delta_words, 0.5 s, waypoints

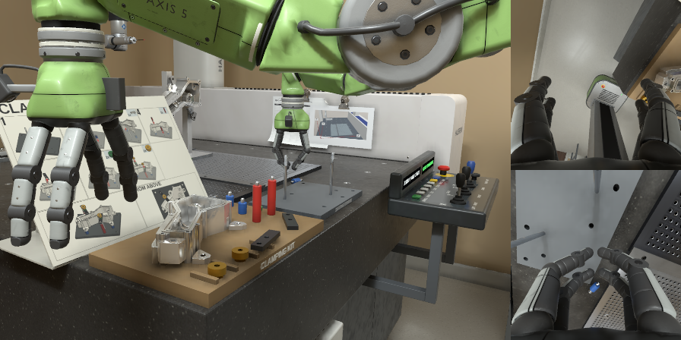R 100 220 1162, 1 100 0, -99 1 17, 5, tips 19 -11 146, 18 10 146, -18 10 146, -18 -10 146. L -177 134 440, 0 100 1, 14 -1 99, 126, tips 18 74 147, 18 -74 147, -18 -74 147, -18 74 147. Base. Camera 1157, 0 20 98, 100 -2 0

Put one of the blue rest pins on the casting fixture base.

R right 1 down 2 away 3 tipaway 0 open 1t500500500i500500500m500500500r500500500 L right 1 up 1 away 3 tipaway 0 B505389567
